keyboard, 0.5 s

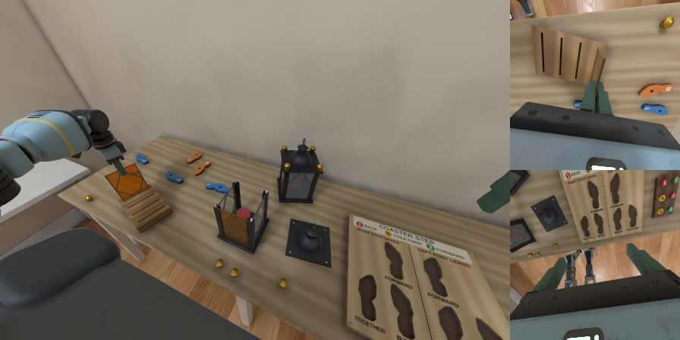R 381 186 127, 0 100 0, 92 0 -39, 110. L -519 439 505, 0 100 -2, -75 1 67, 3. Base. Head 23 40. Camera 591, 0 65 76, 100 0 0

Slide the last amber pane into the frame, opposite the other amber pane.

L> d78 r73 s13 e10 l1 x3
